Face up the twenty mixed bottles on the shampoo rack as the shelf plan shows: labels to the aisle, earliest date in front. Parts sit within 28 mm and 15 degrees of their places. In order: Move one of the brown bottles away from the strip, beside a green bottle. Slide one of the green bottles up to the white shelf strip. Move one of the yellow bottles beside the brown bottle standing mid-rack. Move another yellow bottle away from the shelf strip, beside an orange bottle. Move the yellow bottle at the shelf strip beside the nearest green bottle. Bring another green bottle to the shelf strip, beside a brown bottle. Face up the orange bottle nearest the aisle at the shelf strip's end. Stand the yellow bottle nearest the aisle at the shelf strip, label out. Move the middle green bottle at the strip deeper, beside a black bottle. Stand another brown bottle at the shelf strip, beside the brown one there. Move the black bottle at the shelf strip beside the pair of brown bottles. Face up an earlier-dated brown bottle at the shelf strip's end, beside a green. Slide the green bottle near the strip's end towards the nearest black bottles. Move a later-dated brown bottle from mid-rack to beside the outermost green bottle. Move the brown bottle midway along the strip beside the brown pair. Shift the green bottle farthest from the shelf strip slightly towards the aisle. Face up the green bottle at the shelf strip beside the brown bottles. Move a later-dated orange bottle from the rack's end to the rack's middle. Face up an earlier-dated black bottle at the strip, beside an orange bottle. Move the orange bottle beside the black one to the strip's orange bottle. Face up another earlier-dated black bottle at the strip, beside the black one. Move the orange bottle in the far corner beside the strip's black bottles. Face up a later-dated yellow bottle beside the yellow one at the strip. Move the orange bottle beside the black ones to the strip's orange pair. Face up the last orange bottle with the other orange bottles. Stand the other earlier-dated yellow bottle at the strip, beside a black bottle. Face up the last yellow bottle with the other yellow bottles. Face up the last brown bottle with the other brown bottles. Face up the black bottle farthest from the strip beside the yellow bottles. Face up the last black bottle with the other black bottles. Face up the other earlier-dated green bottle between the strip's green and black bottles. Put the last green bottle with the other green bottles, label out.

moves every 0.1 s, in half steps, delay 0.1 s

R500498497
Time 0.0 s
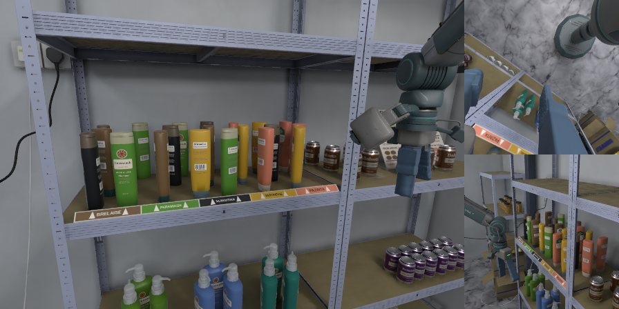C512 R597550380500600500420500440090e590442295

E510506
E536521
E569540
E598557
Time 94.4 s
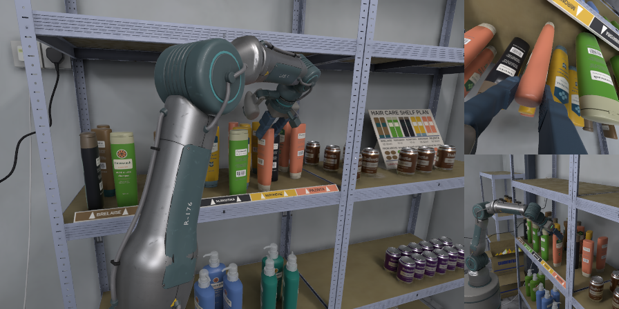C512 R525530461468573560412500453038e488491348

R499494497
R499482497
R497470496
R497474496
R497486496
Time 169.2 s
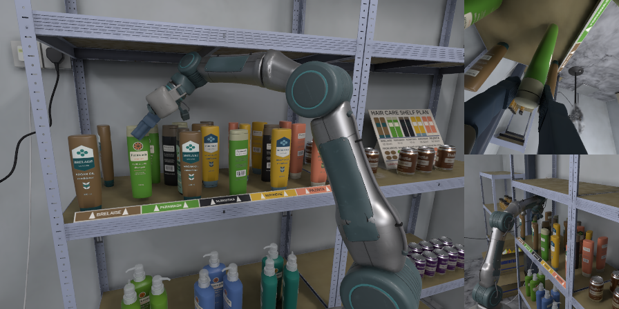C512 R435527435433573485527506404039e546495381

R532502529501498498500
R520506514
R511508504502498501500
R506508500
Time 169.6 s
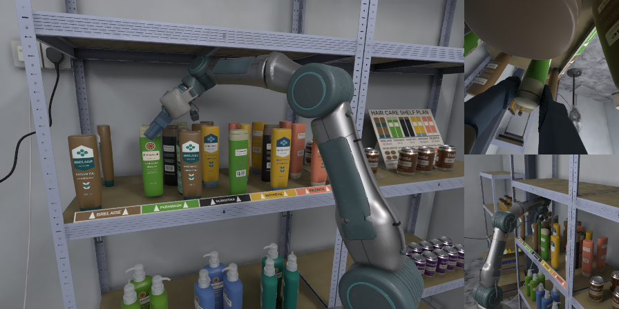C512 R439529440434574485529506404039e547495382

R504508500
R503506499
hold
R503498497
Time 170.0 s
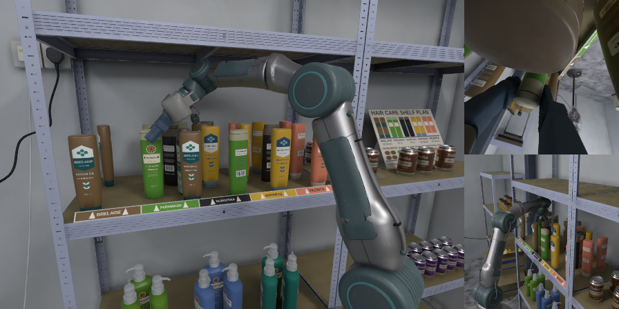C512 R439531440434573485529506404039e548495382

hold
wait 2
R503500497500500500515
R504500495500500500507
hold
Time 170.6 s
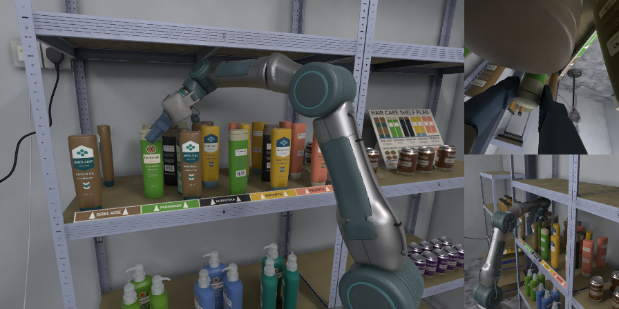C512 R439531439434573485529506404049e548494382

hold
R503496497
hold
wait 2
R514480502496500505500
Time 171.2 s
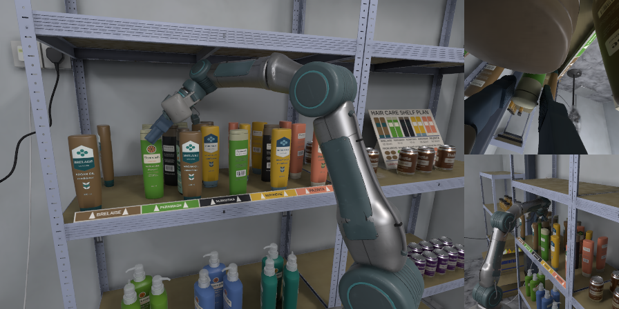C512 R439531439434574485529506404046e548494382

R526464504493500512500
R537454509491500516500
R538452508492500516500
R537454510490500515500
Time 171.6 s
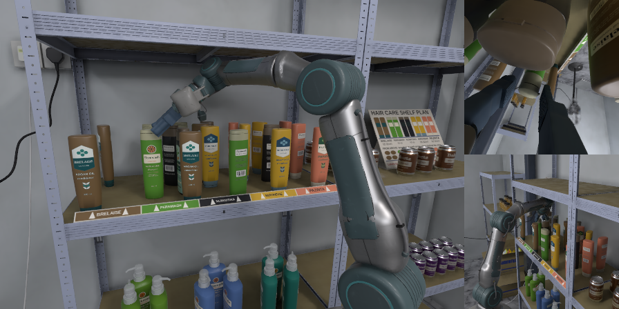C512 R445523441427566481528504404046e552493381

R537456514490500515500
R541466527493504513500
R544478540497508508507
R551490556499514504500
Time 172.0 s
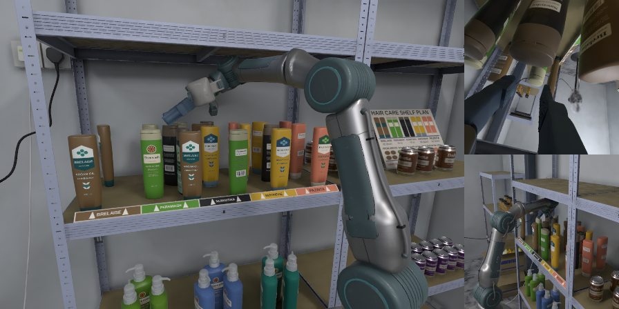C512 R453516446421558480525501403046e556492381

R556494571499518502500
R562496580500520500500
R562498581500520500500
R562500583500520500500
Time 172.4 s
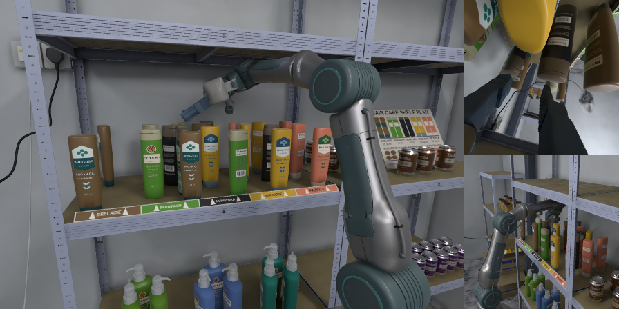C512 R466516463419558491512501401053e560493385

R561498581500520500500
R556498578500520498500
R552498571502518500500
R543498559502516500500
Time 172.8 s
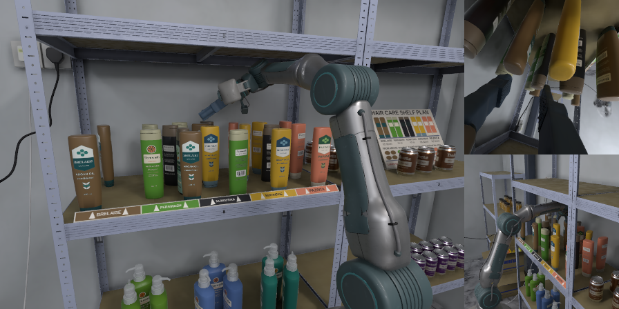C512 R477516479418558502498500400053e562494391

R534496544500512500500
R518496522
hold
R500498496502502500500
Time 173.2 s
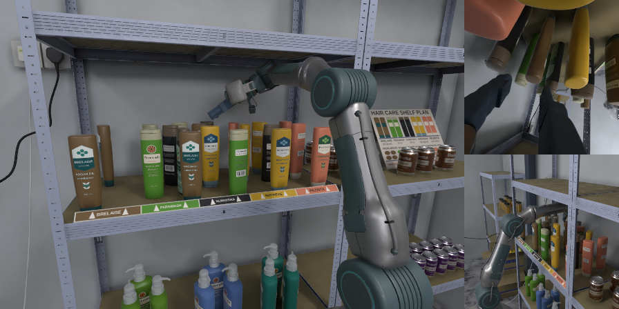C512 R482516486419558506493500400053e562495393

hold
hold
hold
hold
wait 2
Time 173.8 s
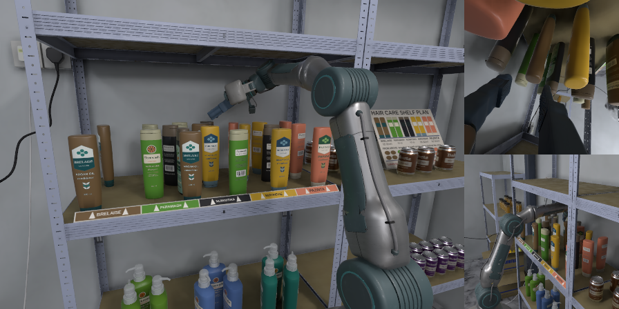C512 R482516486419558507492501400053e563495392

R500496498
hold
R500498496
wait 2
R486516499500498492500
R470536500499498486500
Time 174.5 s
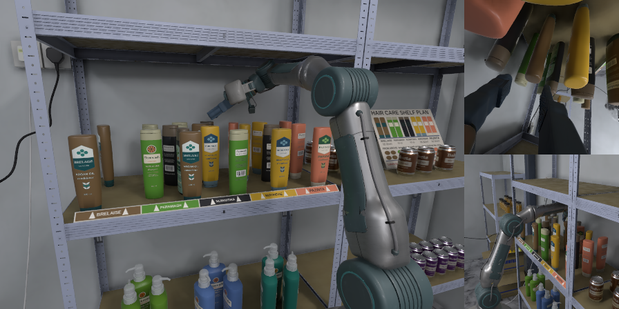C512 R482516485419558507492501400053e562495393

R460546500499498482500
R464542500499500482500
R472536499499500484500
R478530501499500486500
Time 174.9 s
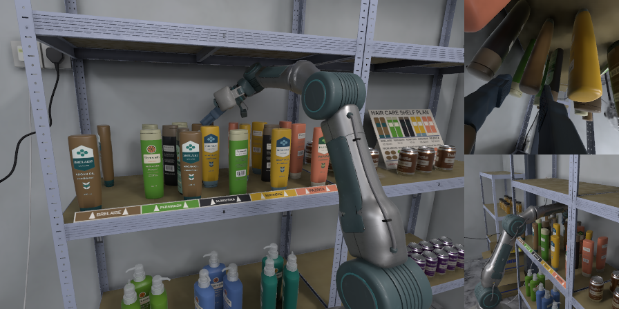C512 R473526486427568505494501400053e556498397

R484522505500500490500
R488514507500500494500
R494506502500500496500
hold
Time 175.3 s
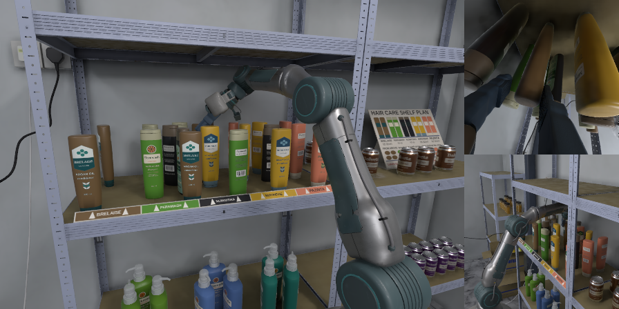C512 R470531487432573505494500400053e553500400

hold
R504498500500500502460
R502498500500500500460
R502498498500500500460
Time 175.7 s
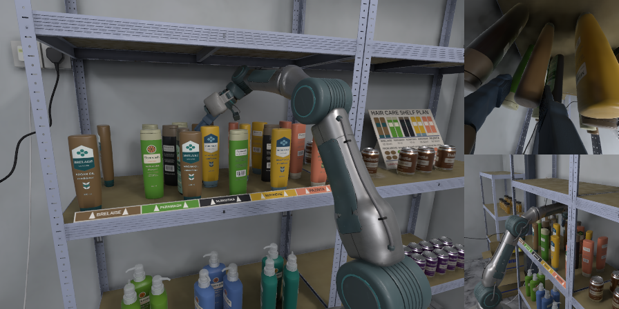C512 R470531487432573505494501400041e553500400

R502496498500500500490
R502494498500500500490
R502482498500500500490
R502470496
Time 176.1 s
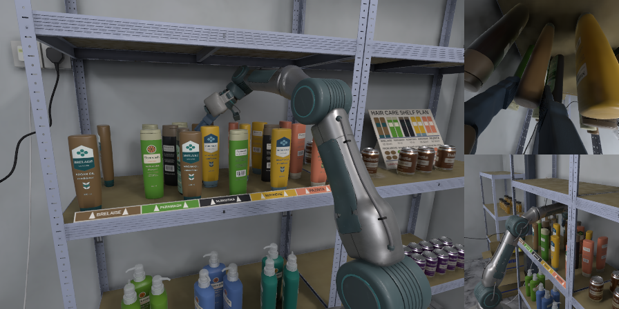C512 R470531487432573504494500400039e553500400

R504474496
R504484498
hold
hold
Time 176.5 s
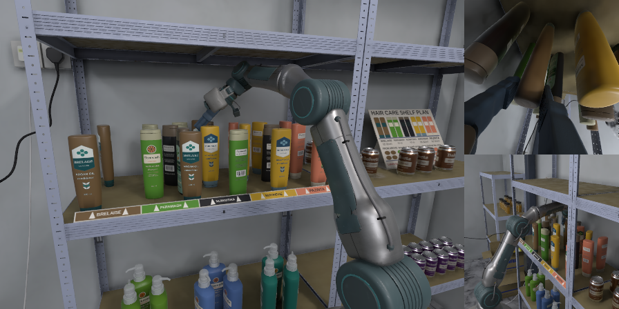C512 R470527487432573504494500400039e553501401

hold
R498496498502508502500
R492494500502518500500
R488494501500528500500
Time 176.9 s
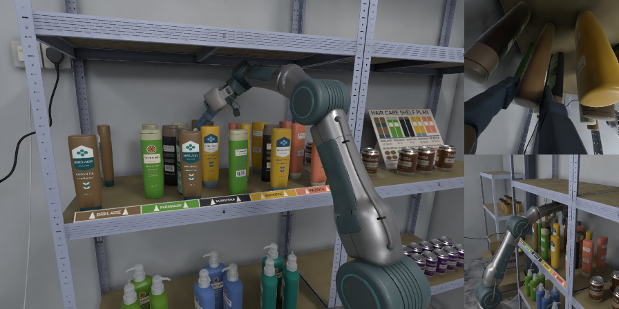C512 R469527488432573507490501401039e553499398

R488494503498534500500
R490496502498536500500
R492494502500538500500
R494494500500540500500
